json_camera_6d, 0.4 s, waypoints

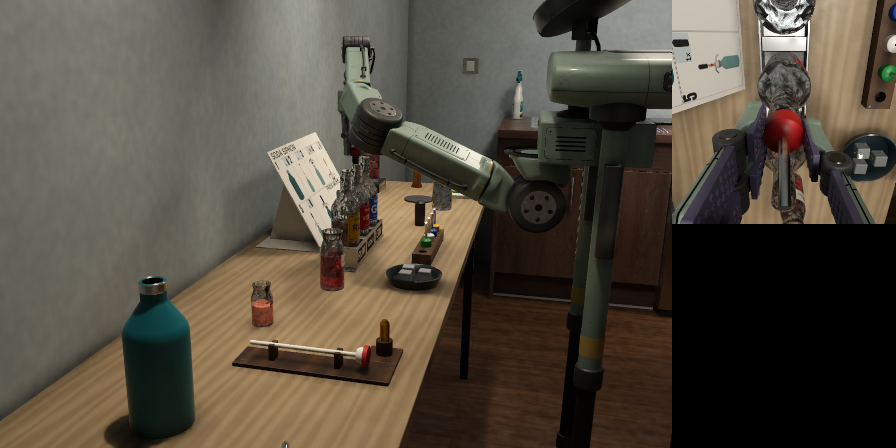R 51 -197 1801, 0 97 26, 96 7 -27, 27. Base. Camera 558, 0 -97 -26
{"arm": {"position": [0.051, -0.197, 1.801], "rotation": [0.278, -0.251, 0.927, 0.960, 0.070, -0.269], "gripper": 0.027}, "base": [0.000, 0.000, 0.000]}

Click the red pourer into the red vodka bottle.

{"arm": {"position": [0.050, -0.170, 1.808], "rotation": [0.279, -0.250, 0.927, 0.960, 0.065, -0.271], "gripper": 0.001}, "base": [0.000, 0.000, 0.000]}
